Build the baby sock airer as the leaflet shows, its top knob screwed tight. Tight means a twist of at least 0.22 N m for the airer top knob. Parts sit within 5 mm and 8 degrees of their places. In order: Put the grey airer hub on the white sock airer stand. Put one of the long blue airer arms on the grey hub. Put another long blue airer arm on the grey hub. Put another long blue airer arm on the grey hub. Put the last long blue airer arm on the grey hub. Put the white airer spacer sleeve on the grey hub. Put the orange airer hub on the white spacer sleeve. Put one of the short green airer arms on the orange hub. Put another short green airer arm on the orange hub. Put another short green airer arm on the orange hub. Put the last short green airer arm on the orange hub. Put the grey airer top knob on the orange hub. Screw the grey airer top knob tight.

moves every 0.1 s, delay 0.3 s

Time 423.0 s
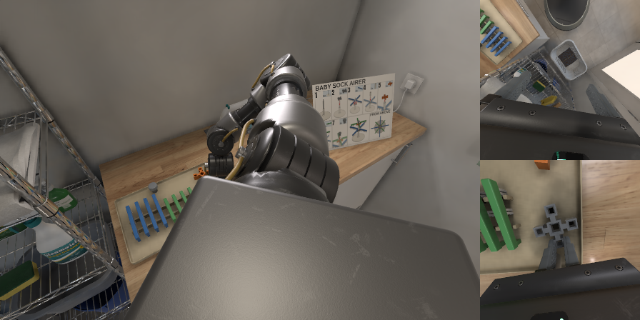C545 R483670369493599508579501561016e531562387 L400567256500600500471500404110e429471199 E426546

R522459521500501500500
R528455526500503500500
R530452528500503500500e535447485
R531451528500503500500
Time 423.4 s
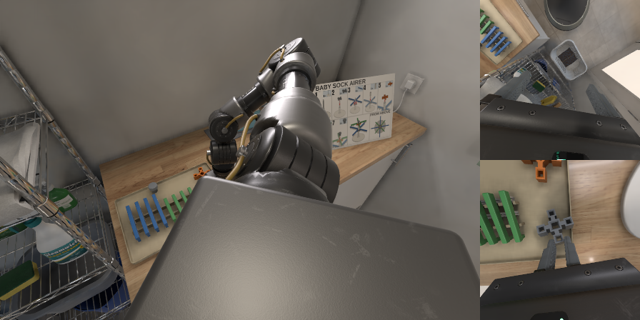C545 R488656374493599508579500561016e538549387 L400567256500600500471500404110e430471199 E426546

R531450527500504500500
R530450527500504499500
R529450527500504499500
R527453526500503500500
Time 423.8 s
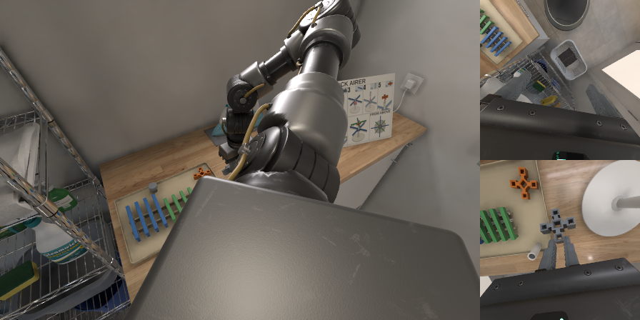C545 R501636385493599509582500557016e552527379 L400567256500600500471500404110e429471199 E426546

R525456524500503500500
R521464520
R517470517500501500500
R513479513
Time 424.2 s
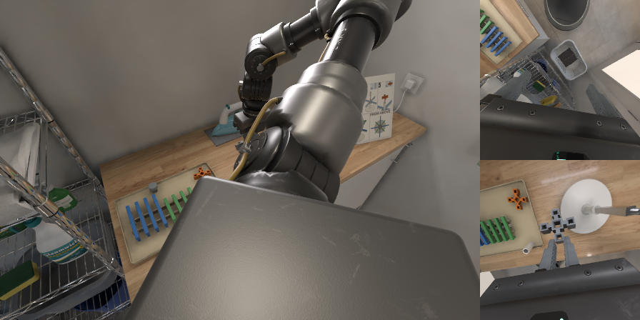C545 R512617396494599509585500553016e561511368 L400567256500600500471500404110e429471199 E426546

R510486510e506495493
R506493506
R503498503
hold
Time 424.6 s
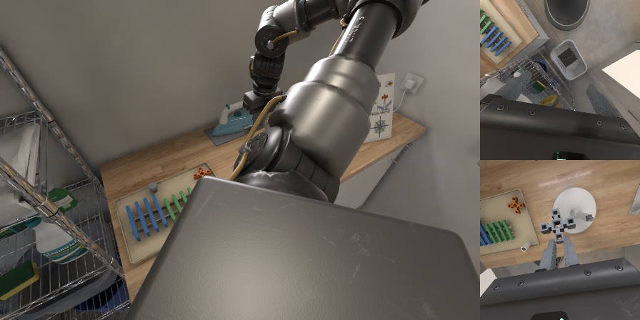C545 R518608401494599509585500553016e564506363 L400567256500600500471500404110e429471199 E426546

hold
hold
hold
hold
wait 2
